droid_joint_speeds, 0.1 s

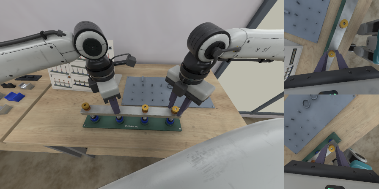R joints 100 64 -89 138 -80 94 -33, 302 -228 130, 0 0 -100, -96 -30 0, 35. L joints 94 14 -86 100 94 -95 3, 395 -1 130, 0 0 -100, -99 -12 0, 35. Torso joints 384. Base. Head -20 50. Camera 142 -26 481, 60 -22 -77, -34 -94 0

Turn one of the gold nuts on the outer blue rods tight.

[-0.06, 0.02, 0.09, 0.04, -0.01, 0.04, -2.02, 0.73, 0.16, 0.01, -0.17, 0.01, 0.13, 0.15, 2.03, 0.73, 0.001, 0.000, 0.000, 0.00, 0.00, 0.00]
